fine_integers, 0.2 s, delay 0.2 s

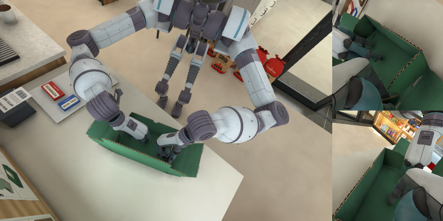R 773 -57 23, 0 0 -100, 3 100 0, 36, tips 22 22 153, 21 102 154, 9 54 87. L 819 108 38, 48 24 -84, 3 96 29, 0, tips 24 -46 153, 25 -65 154, 9 -56 79. Base. Camera 1017 53 740, -52 -4 -85, -33 93 16
77285,-5708,2259,486,31381,2,3570,2153,2214,15258,2091,10200,15418,857,5448,8671,81855,10785,3800,1334,26205,3745,0,2449,-4629,15267,2513,-6453,15405,865,-5560,7892,0,0,0

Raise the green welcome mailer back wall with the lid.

77586,-6083,316,532,31447,-620,4005,2141,1656,15320,2193,9992,15420,857,5448,8971,82148,10831,2490,1417,26329,3806,0,2369,-6703,14489,2875,-4448,14514,867,-5480,7946,9,11,5
